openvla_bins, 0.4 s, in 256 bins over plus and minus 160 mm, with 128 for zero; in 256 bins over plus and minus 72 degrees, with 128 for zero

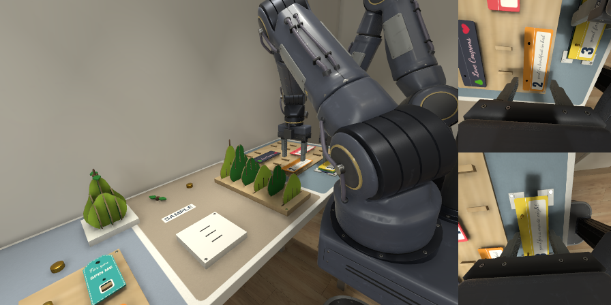R 411 35 806, 8 94 32, 67 19 -72, 58. L 247 13 788, 8 94 32, 67 19 -72, 67. Base. Camera 343, -8 -94 -32

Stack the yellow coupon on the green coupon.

127 115 124 128 128 128 160 144 135 145 128 128 128 155 128 128 128
